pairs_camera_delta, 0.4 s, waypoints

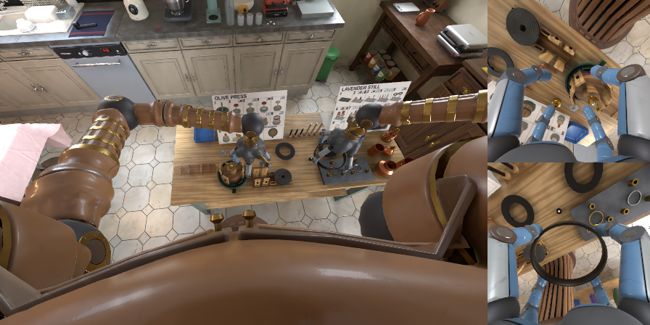R 417 -34 808, 0 42 91, 37 84 -39, 140, tips 0 -79 179, 79 0 179, 0 80 179, -80 0 179. L 28 -5 814, 0 42 91, -10 90 -42, 107, tips 0 69 179, 58 0 179, 0 -58 179, -59 0 179. Base. Camera 1741, 0 -42 -91

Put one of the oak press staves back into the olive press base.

R: position x=-1 y=+0 z=-1 rotation rx=+0.2 ry=+0.1 rz=+0.0 grip=-15 thumb thumb_x=-1 thumb_y=+18 thumb_z=-1 index index_x=-34 index_y=+3 index_z=-4 middle middle_x=-2 middle_y=-37 middle_z=-4 ring ring_x=+38 ring_y=+3 ring_z=-5 | L: position x=+28 y=+4 z=+10 rotation rx=+0.2 ry=+3.9 rz=+8.1 grip=-38 thumb thumb_x=+0 thumb_y=-21 thumb_z=+0 index index_x=-21 index_y=+0 index_z=+0 middle middle_x=+0 middle_y=+21 middle_z=+0 ring ring_x=+21 ring_y=+0 ring_z=+0 | base forward=+0 left=+0 turn_left=+0.0
